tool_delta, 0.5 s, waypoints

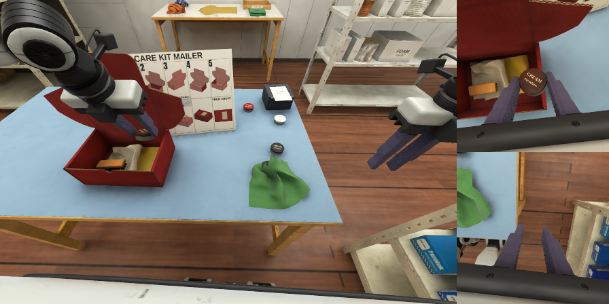R 379 330 236, 0 100 0, 99 0 -10, 35. L -232 313 332, 1 94 34, 100 0 -2, 48. Base. Head 3 50. Camera 491, 0 77 64, 100 0 0

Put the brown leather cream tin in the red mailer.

R500500500500500500500 L504350548501527500491 B500500500 E500500
